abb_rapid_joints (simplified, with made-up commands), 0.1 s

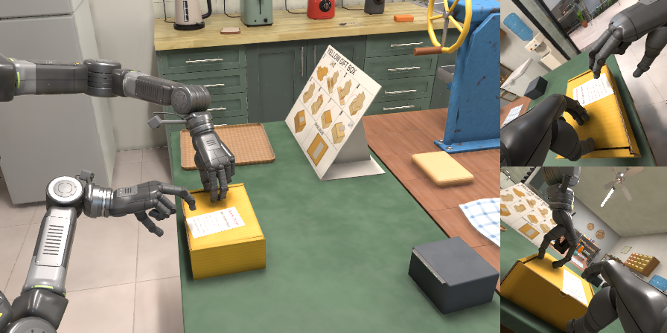R joints 29 19 -71 123 143 88 -112, 420 -7 106, 61 1 -79, 79 2 61, 78, tips 15 0 124, 24 93 125, 7 94 125, -10 40 66, -21 40 59. L joints 72 38 -77 87 90 -56 -25, 512 94 94, -1 -1 -100, -36 93 0, 30, tips 15 -24 124, 24 -70 126, 6 -69 126, -10 -40 66, -21 -39 60. Torso joints 347. Base. Camera 440 -851 688, 15 86 -49, 98 -19 -3
T_ROB_R: MoveAbsJ [29.2,19.3,-71.0,123.1,142.9,87.5,-112.4], v10, fine, tool0;
T_ROB_R: g_MoveTo 78.3;
T_ROB_R: Set_thumb [14.6,-0.2,124.4];
T_ROB_R: Set_index [24.0,92.7,125.1];
T_ROB_R: Set_middle [6.6,93.6,125.4];
T_ROB_R: Set_ring [-10.2,40.2,66.2];
T_ROB_R: Set_little [-21.5,39.5,59.4];
T_ROB_L: MoveAbsJ [71.6,37.6,-77.2,87.2,90.3,-56.0,-25.3], v10, fine, tool0;
T_ROB_L: g_MoveTo 29.9;
T_ROB_L: Set_thumb [14.6,-24.5,124.3];
T_ROB_L: Set_index [23.8,-69.5,125.5];
T_ROB_L: Set_middle [6.5,-69.3,125.7];
T_ROB_L: Set_ring [-9.8,-40.1,66.2];
T_ROB_L: Set_little [-21.4,-39.1,59.6];
Set_torso [347.4];
Set_base [0.0,0.0,0.0];

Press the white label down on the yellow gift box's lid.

T_ROB_R: MoveAbsJ [29.2,19.3,-70.6,117.4,142.6,83.2,-109.1], v300, fine, tool0;
T_ROB_R: g_MoveTo 78.2;
T_ROB_R: Set_thumb [14.7,0.5,124.4];
T_ROB_R: Set_index [24.0,92.9,125.0];
T_ROB_R: Set_middle [6.6,93.2,125.3];
T_ROB_R: Set_ring [-10.3,40.4,65.5];
T_ROB_R: Set_little [-21.1,39.6,59.5];
T_ROB_L: MoveAbsJ [70.5,37.2,-77.4,86.4,89.8,-55.1,-26.1], v60, fine, tool0;
T_ROB_L: g_MoveTo 30.5;
T_ROB_L: Set_thumb [14.2,-24.5,124.3];
T_ROB_L: Set_middle [6.5,-69.2,125.8];
T_ROB_L: Set_ring [-9.8,-40.9,65.9];
T_ROB_L: Set_little [-21.1,-39.1,60.2];
Set_base [0.1,-0.1,0.0];
